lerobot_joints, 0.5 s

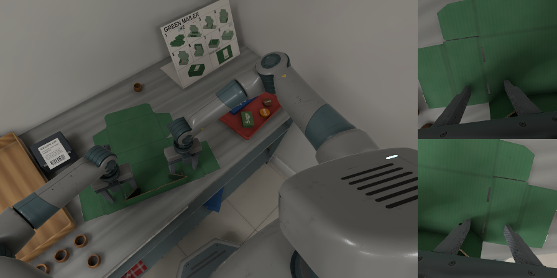R joints 81 20 -114 103 -102 64 -86, 500 -47 22, -7 4 -100, -13 -99 -3, 80. L joints 66 39 -92 103 72 -79 58, 531 197 19, -8 -1 -100, -13 -99 2, 80. Torso joints 794. Base. Camera 127 155 961, 41 -34 -85, -54 -84 7
{"right_j1.pos": 80.6, "right_j2.pos": 20.3, "right_j3.pos": -114.3, "right_j4.pos": 103.3, "right_j5.pos": -101.7, "right_j6.pos": 63.8, "right_j7.pos": -86.0, "right_grip.pos": 63, "left_j1.pos": 65.8, "left_j2.pos": 39.3, "left_j3.pos": -92.1, "left_j4.pos": 103.2, "left_j5.pos": 71.8, "left_j6.pos": -78.9, "left_j7.pos": 58.1, "left_grip.pos": 63, "t1.pos": 793.7, "forward.pos": 0.0, "left.pos": 0.0, "turn_left.pos": 0.0}

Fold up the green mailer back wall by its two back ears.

{"right_j1.pos": 80.4, "right_j2.pos": 24.5, "right_j3.pos": -111.2, "right_j4.pos": 89.8, "right_j5.pos": -92.8, "right_j6.pos": 62.1, "right_j7.pos": -106.5, "right_grip.pos": 63, "left_j1.pos": 68.3, "left_j2.pos": 35.0, "left_j3.pos": -89.5, "left_j4.pos": 82.4, "left_j5.pos": 80.1, "left_j6.pos": -77.0, "left_j7.pos": 40.4, "left_grip.pos": 63, "t1.pos": 794.7, "forward.pos": -0.2, "left.pos": 0.1, "turn_left.pos": 0.0}
